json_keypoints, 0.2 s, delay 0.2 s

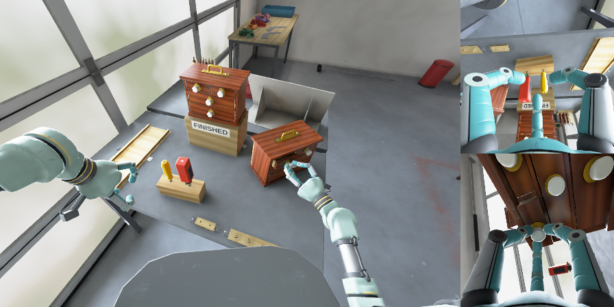R 540 -275 942, 93 37 0, -28 72 -64, 22, tips 0 -17 146, 18 11 147, -17 10 147. L 405 266 1049, 28 -14 -95, -1 99 -15, 43, tips 0 30 133, 25 -15 132, -25 -15 133. Base. Head -4 47. Camera 103 -5 1508, 68 -5 -73, -7 -100 0
{"right": {"points": [428.5, -319.2, 941.3, 546.0, -290.2, 954.9, 534.3, -260.3, 928.3], "thumb": [0.0, -16.8, 146.0], "index": [17.6, 10.6, 146.9], "middle": [-16.6, 9.7, 146.6]}, "left": {"points": [371.2, 283.3, 1163.1, 404.4, 297.4, 1044.4, 404.9, 235.2, 1053.9], "thumb": [0.0, 29.7, 132.8], "index": [25.3, -14.9, 132.2], "middle": [-25.4, -14.7, 132.6]}, "base": [0.0, 0.0, 0.000], "head": [-0.070, 0.820]}

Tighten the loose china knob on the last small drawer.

{"right": {"points": [428.8, -319.3, 941.5, 547.7, -293.9, 958.2, 533.2, -256.9, 925.2], "thumb": [0.0, -23.1, 146.0], "index": [21.1, 12.5, 146.9], "middle": [-20.1, 11.7, 146.5]}, "left": {"points": [371.4, 283.3, 1163.1, 404.6, 297.0, 1044.4, 405.1, 235.3, 1053.8], "thumb": [0.0, 29.6, 132.8], "index": [25.4, -14.9, 132.1], "middle": [-25.7, -14.3, 132.5]}, "base": [0.0, 0.1, 0.000], "head": [-0.071, 0.820]}
